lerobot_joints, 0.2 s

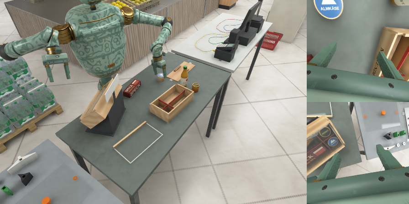R joints 96 83 -68 130 -145 122 -16, 391 -404 415, 46 -21 -86, 21 -92 34, 80. L joints 65 63 -89 123 80 -88 5, 380 276 123, 21 3 -98, 98 7 21, 92. Torso joints 458. Base. Camera 1355 -554 1020, -58 45 -68, 63 78 -2
{"right_j1.pos": 96.2, "right_j2.pos": 83.2, "right_j3.pos": -68.3, "right_j4.pos": 130.2, "right_j5.pos": -144.6, "right_j6.pos": 122.1, "right_j7.pos": -16.3, "right_grip.pos": 72, "left_j1.pos": 64.7, "left_j2.pos": 62.9, "left_j3.pos": -88.8, "left_j4.pos": 123.1, "left_j5.pos": 79.8, "left_j6.pos": -87.5, "left_j7.pos": 5.2, "left_grip.pos": 83, "t1.pos": 458.3, "forward.pos": 0.0, "left.pos": 0.0, "turn_left.pos": 0.0}

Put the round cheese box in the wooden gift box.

{"right_j1.pos": 96.2, "right_j2.pos": 83.2, "right_j3.pos": -68.4, "right_j4.pos": 130.2, "right_j5.pos": -144.7, "right_j6.pos": 122.2, "right_j7.pos": -16.3, "right_grip.pos": 72, "left_j1.pos": 65.0, "left_j2.pos": 66.6, "left_j3.pos": -90.6, "left_j4.pos": 126.6, "left_j5.pos": 82.5, "left_j6.pos": -91.1, "left_j7.pos": -7.1, "left_grip.pos": 83, "t1.pos": 458.3, "forward.pos": 0.0, "left.pos": 0.0, "turn_left.pos": 0.0}
